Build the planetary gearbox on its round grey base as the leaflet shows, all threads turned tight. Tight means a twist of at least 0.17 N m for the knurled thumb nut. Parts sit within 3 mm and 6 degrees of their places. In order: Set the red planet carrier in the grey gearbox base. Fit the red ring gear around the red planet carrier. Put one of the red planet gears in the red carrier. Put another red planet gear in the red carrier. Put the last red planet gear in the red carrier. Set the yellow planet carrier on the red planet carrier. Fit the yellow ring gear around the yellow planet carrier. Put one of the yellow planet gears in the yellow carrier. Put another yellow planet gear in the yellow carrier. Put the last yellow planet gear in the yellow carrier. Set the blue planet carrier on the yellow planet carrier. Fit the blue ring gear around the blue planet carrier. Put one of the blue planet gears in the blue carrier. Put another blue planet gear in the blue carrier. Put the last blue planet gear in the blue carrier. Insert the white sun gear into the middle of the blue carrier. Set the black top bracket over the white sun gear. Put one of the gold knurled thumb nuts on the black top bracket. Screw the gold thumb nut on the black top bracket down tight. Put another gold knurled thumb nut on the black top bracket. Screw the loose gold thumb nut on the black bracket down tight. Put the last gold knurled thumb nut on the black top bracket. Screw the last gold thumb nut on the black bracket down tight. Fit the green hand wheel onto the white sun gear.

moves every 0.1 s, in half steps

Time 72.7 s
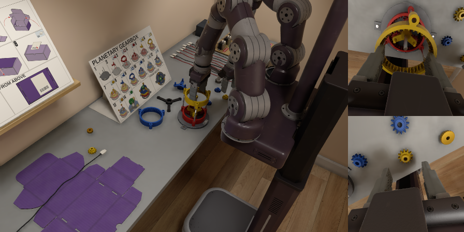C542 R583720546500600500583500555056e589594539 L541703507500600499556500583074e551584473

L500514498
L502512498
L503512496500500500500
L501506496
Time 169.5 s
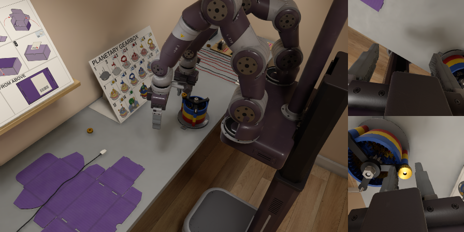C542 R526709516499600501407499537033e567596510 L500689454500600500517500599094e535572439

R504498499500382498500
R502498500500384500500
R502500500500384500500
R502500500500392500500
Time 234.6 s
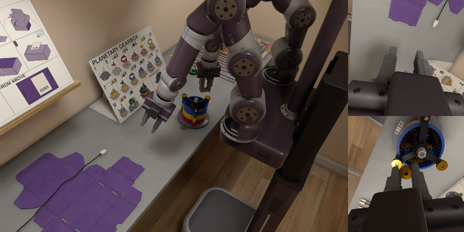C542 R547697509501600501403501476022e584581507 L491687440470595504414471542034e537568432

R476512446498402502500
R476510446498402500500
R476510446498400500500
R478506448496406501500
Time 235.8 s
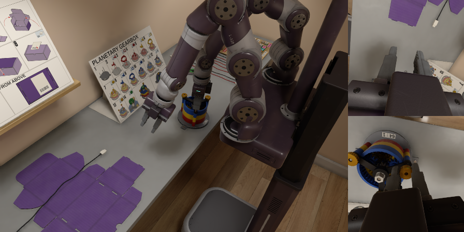C542 R539704492500600500475500403022e575588498 L491687440470595504414471542034e537568432

R502502500
R500504500502500502500
R500504500
R500506498499500504500
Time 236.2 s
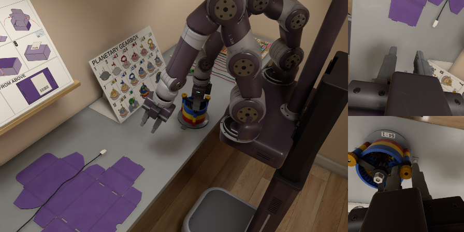C542 R538705492500600500475500403022e574588497 L491687440470595504414471542034e537568432

R500508498
R502510500
R502512500
R502512500
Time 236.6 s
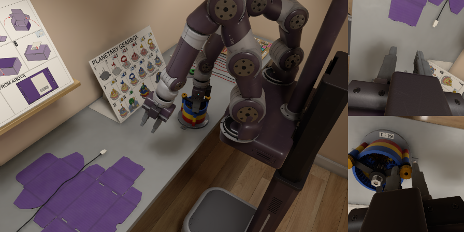C542 R538708492498600500475500403022e573590497 L491687440470595504414471542034e537568432

R502508500
hold
hold
R502500500500544500500
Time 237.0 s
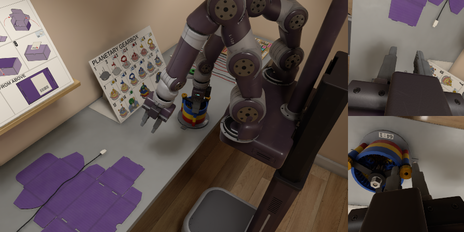C542 R538709492498600500473499404022e572590497 L491687440470595504414471542034e537568432

R502500500500590500500
R502500500500610500500
R502500500500612500500
R502500500498612502500
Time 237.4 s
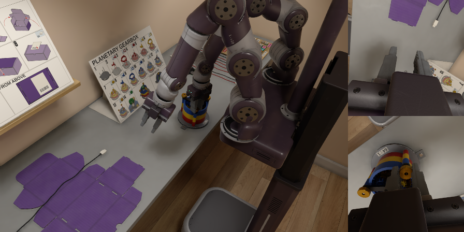C542 R538709492499600500413499450022e572591497 L491687440470595504414471542034e537568432

R502500500498612502500
R502500500498612502500
R502500500498612500500
R502498500498612502500
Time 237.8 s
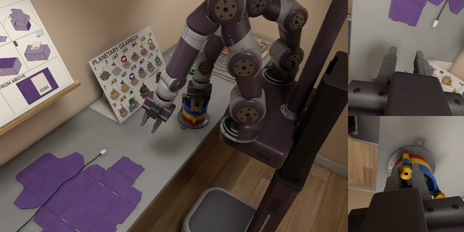C542 R538709492499600500404499527022e572590497 L491687440470595504414471542034e537568432

R502498500500614502500
R502498500498614500500
R502498500498610502500
R502498500498610502500
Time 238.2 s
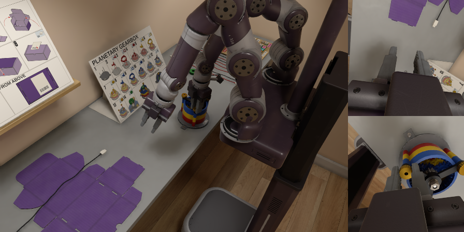C542 R538709492498600500453499588022e572590497 L491687440470595504414471542034e537568432

R502498500498612500500
R502498500498612500500
R502498500498614502500
R502498500498612502500
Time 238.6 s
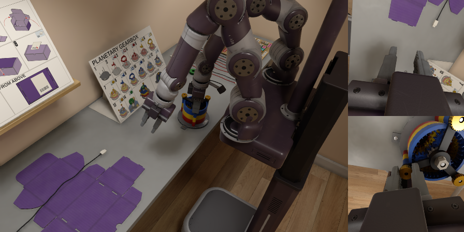C542 R538709492498600500531500595022e572590497 L491687440470595504414471542034e537568432

R502498500498612502500e506504501
R502498500498610502500
R502498500498612502500
R502498500498612502500
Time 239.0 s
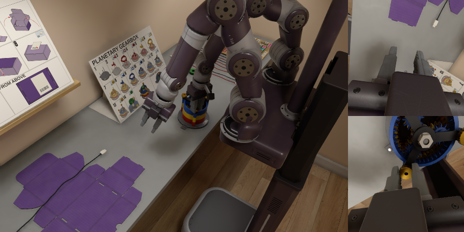C542 R538709492498600501590501544022e573591497 L491687440470595504414471542034e537568432

R502498500498612502500
R502498500498612502500
R502498500498612502500
R502498500498612502500
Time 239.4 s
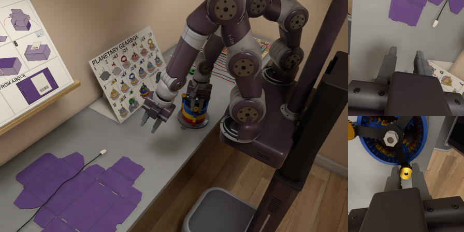C542 R538709492499600500594501466022e573591497 L491687440470595504414471542034e537568432

R502498500498612502500
R502498500500612502500
R502498500500606502500
R502498500500566502500
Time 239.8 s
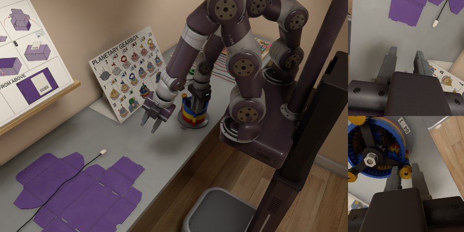C542 R538709492499600500545501411022e572591497 L491687440470595504414471542034e537568432

R502498500500526502500
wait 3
R502498502
R504498503
hold
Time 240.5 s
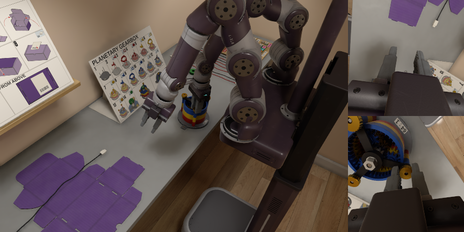C542 R538709492498600500541501409022e573591497 L491687440470595505414471542034e537568432

hold
R504498503502456500511
R504498503502408500500
R504498503502384500500
